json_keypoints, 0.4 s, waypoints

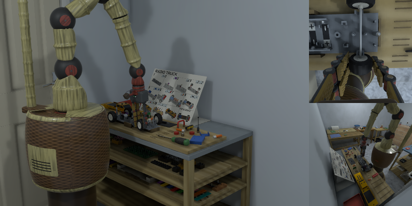R 317 -217 67, 6 -2 -100, -31 -95 0, 47. Camera -1469 -1260 697, 85 46 -25, 47 -88 -1
{"arm": {"points": [310.5, -215.1, 187.1, 327.7, -185.2, 67.3, 307.2, -249.3, 67.3]}}

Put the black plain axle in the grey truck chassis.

{"arm": {"points": [316.6, -217.3, 181.1, 327.6, -187.0, 61.2, 307.7, -247.6, 61.0]}}
